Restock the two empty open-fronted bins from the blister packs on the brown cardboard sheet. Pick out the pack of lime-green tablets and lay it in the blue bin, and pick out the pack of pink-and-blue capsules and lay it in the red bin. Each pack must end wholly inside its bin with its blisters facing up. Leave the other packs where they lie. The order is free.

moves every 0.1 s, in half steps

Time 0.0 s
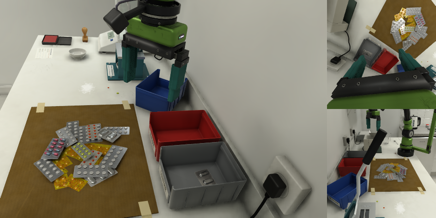C535 R499563354500600500415500553094e445507297

R500500500500500500460
R485514505500496500460
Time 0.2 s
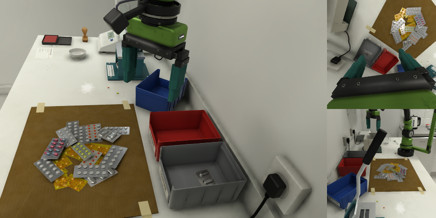C535 R499563354500600500415500552094e445507297

R461536515500490498460
R441556524499486496500
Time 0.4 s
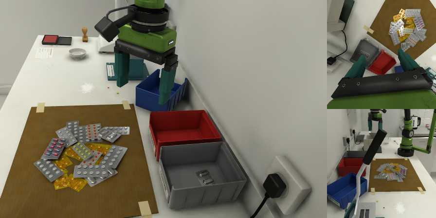C535 R493568356501600500413501549083e443506296

R432566528499484496460
R426570529499482496470
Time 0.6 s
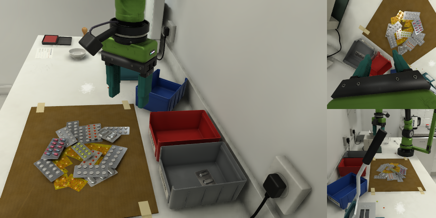C535 R486575359503600499410503543054e441506296

R424572529499482496500
R426572529499482496500
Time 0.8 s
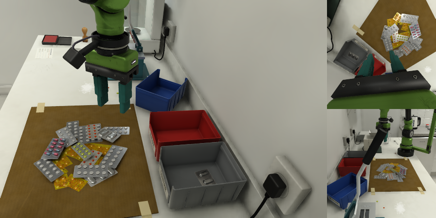C535 R478583362505600499407505537045e440506296

R425572531498482498500
R425572531498482498500
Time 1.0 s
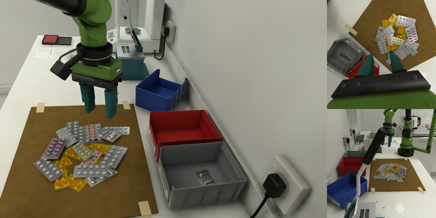C535 R469591365506600498405506530045e439506298

R426574529499484496500
R428574529499484496500
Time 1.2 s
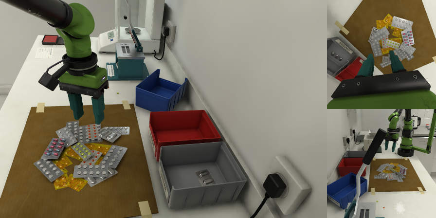C535 R462599368508600498403508525045e440507301

R428574529496482497500
R428574527496482497500
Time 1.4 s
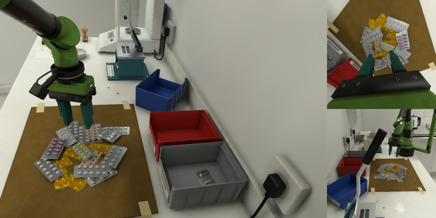C535 R454607372509600497402509518045e440508306

R428574527499482496500
R430572528499484496500
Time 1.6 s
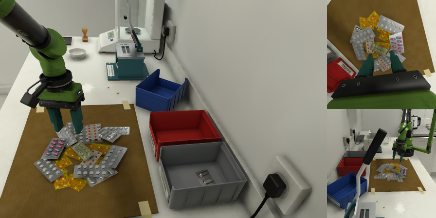C535 R446615375511599497401511511045e440510312

R434572527498486498500
R445562522498488498500
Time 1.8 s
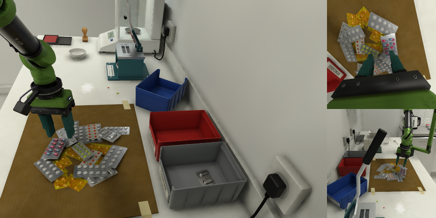C535 R439623377512599497401512506045e439514319

R458552519500490498500
R474534511500492500500
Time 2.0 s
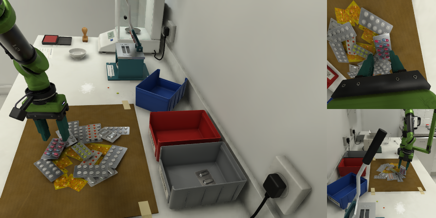C535 R435628379513599497401513503045e438516325

R489514504
hold
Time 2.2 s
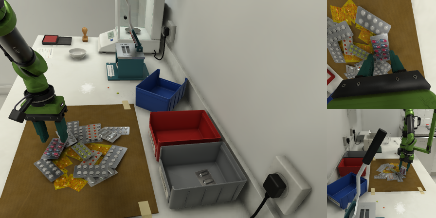C535 R435629379513599497401513502045e437518326

hold
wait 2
R501508494
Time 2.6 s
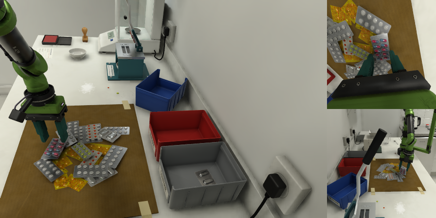C535 R435628379513599497401513502045e437517326

R502516488
R502522488
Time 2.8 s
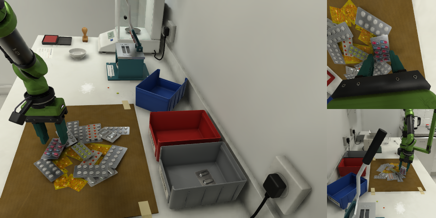C535 R435630378513599497401513502045e437518326

R501522494
R503520496
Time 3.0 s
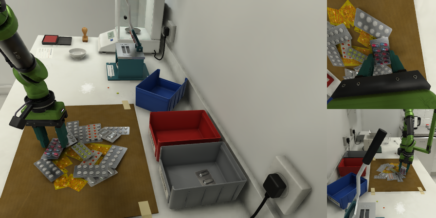C535 R435632378513599497401513502045e437518327

R503516496
R502508498
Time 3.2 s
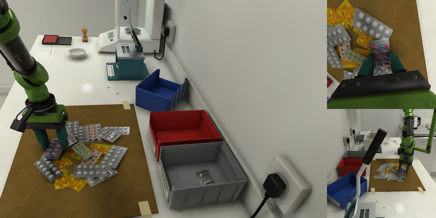C535 R435634377513599497401513502045e438519328

R500504500
hold
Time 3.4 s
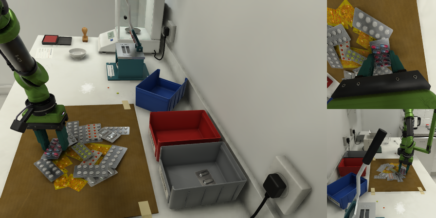C535 R435634377513599497401513502045e438519328

hold
R500504500500500500497
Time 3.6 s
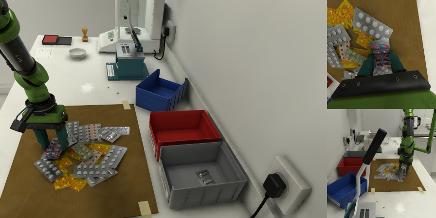C535 R435634377513599497401513502045e437519328

hold
hold
R502504500500500500496
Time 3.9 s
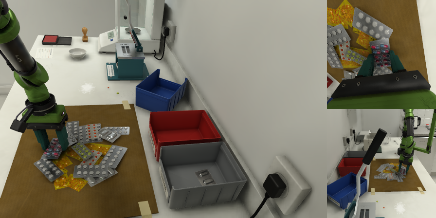C535 R435634377513599497401513502044e437519328

hold
hold
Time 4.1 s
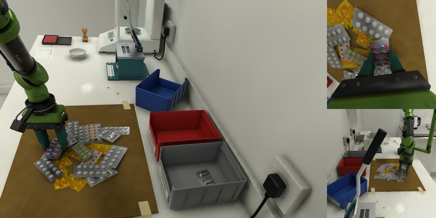C535 R435634377513599497401513502042e437519328

R502492500
R502472500
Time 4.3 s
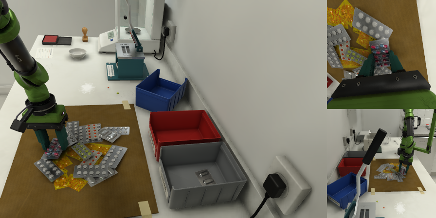C535 R435634377513599497401513502042e438519328

R500452500
R500440500
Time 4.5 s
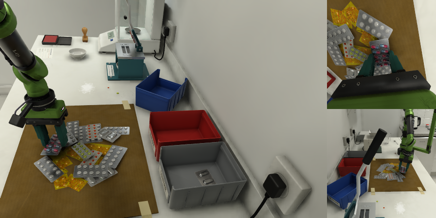C535 R435629377513599497401513502042e437517325

R498450500
R498474500500500500497
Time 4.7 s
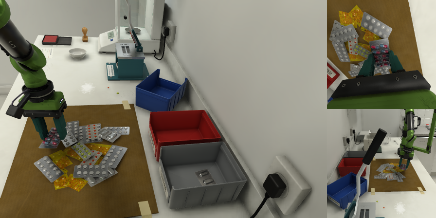C535 R435623377513599497401513502042e437514321

R500494500500500500496
R502500500500500500509
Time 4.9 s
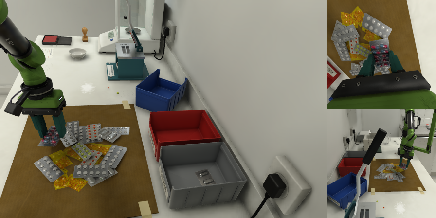C535 R435622377513599497401513502042e437514321

hold
hold
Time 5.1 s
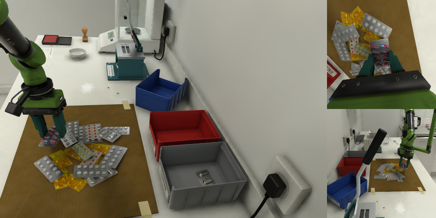C535 R435622377513599497401513502041e437514321

R500500500500500500497
R500500500500500500509
hold
hold
hold
R500500500500500500509
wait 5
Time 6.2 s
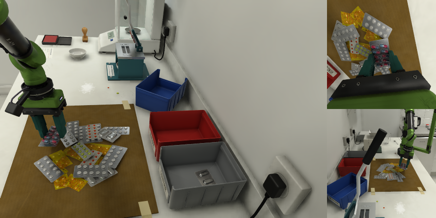C535 R435622377513599497401513502042e437514321

R533490506
R567480512500500502500
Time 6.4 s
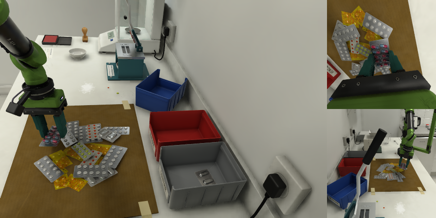C535 R438621378513599497401513502042e438514320

R590474519501500504500
R598474520501500504500
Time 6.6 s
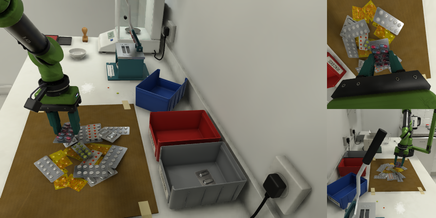C535 R447619380511599497401511502042e441514319

R604474519501500504500
R606476519501500504500
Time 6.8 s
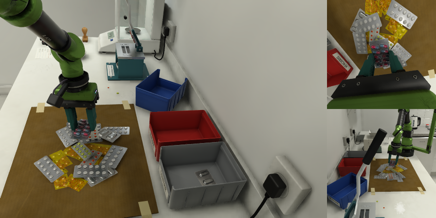C535 R458616382509600498400509502042e445515319

R608480520
R606482521502500502500
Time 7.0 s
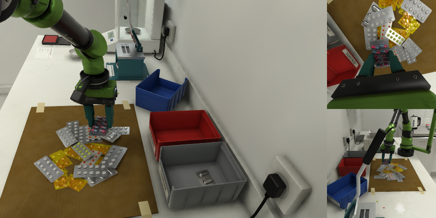C535 R470613384508600498400508502042e450516320

R606486521501500504500
R608488520501500504500
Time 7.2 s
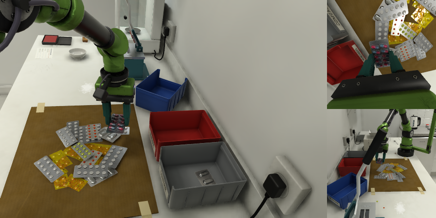C535 R481612386506600498400506502042e455519322

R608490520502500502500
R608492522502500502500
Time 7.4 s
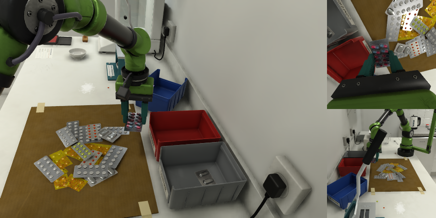C535 R493611388505600499400505502042e460522324

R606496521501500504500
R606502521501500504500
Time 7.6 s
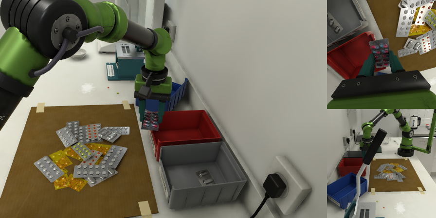C535 R504610390503600499400503502040e466528327

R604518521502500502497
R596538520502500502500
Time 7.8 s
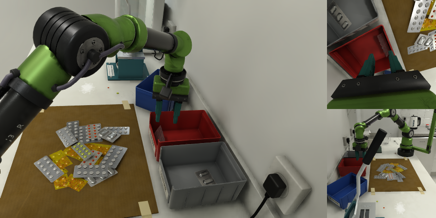C535 R516612392501600499400501502040e473535330

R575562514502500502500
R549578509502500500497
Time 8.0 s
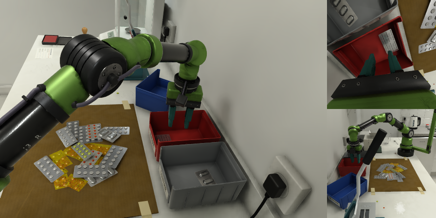C535 R524618394500600499400500502037e478545333

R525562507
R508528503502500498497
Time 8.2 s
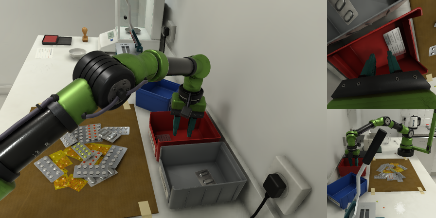C535 R527625394500600500400500502034e481550335

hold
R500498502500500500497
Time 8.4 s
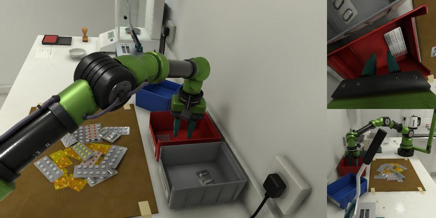C535 R527626394500600500400500502031e481550335

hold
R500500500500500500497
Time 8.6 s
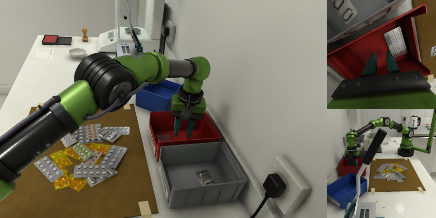C535 R527626394500600500400500502028e481551335

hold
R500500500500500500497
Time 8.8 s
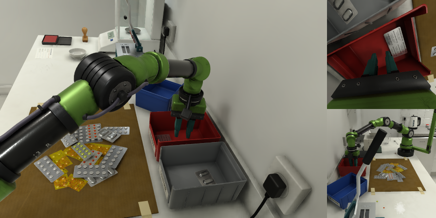C535 R527626394500600500400500502025e481550335

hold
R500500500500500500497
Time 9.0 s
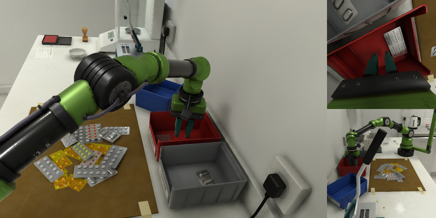C535 R527626394500600500400500502022e481550335

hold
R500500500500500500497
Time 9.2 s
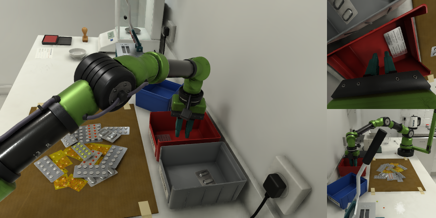C535 R527626394500600500400500502019e481550335

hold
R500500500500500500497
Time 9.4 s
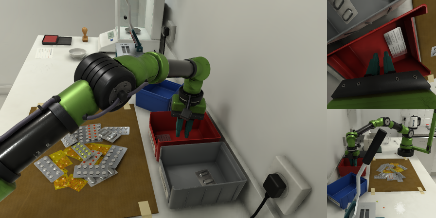C535 R527626394500600500400500502016e481550335

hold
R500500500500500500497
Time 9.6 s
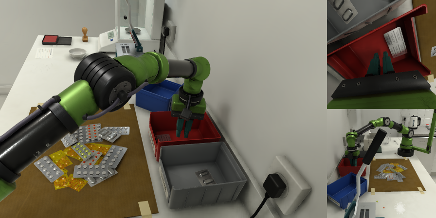C535 R527626394500600500400500502013e481550335

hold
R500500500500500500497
